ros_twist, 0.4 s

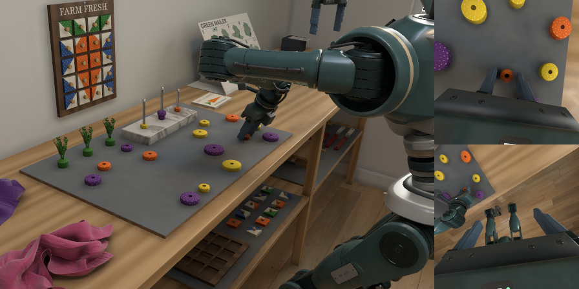R 396 -130 1143, 0 0 -100, 0 -100 0, 110. L 466 99 828, 42 6 -91, 15 -99 0, 40. Base. Camera -383 1031 1366, 66 -63 -42, -67 -74 6

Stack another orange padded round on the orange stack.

right_twist: {linear: {x: 0.000, y: 0.000, z: 0.000}, angular: {x: 0.00, y: 0.00, z: 0.00}}
right_gripper: {position: 0.110}
left_twist: {linear: {x: 0.000, y: 0.001, z: -0.004}, angular: {x: 0.00, y: 0.00, z: 0.00}}
left_gripper: {position: 0.000}
cmd_vel: {linear: {x: 0.000, y: 0.000}, angular: {z: 0.000}}
